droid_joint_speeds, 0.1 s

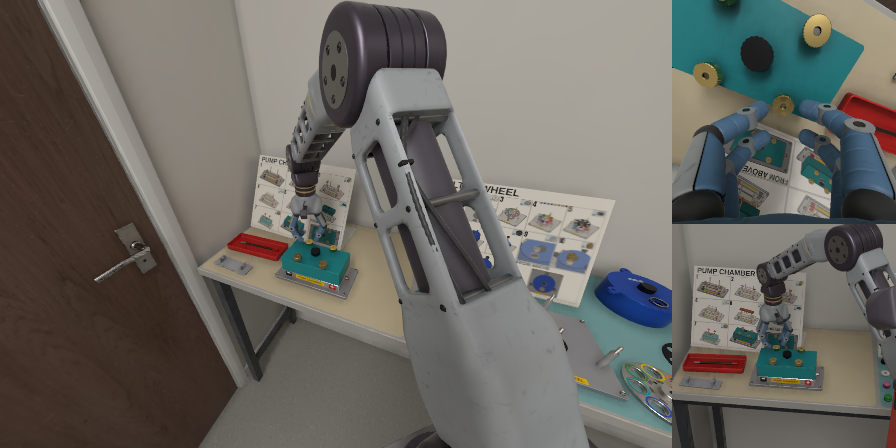R joints -5 37 88 0 55 -69, 896 57 110, 0 0 -100, 27 96 0, 31, tips 18 -23 147, 18 24 146, -18 24 147, -18 -24 146. Torso joints 410. Base. Head -18 33. Camera 297 162 541, 80 -26 -54, -31 -95 0

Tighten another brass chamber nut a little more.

[0.00, 0.04, 0.02, 0.00, -0.06, 0.00, 0.84, 0.000, 0.012, 0.000, 0.000, 0.000, 0.000, 0.000, 0.000, 0.000, 0.000, 0.032, 0.000, 0.000, 0.000, 0.000, 0.00, 0.00, 0.00]
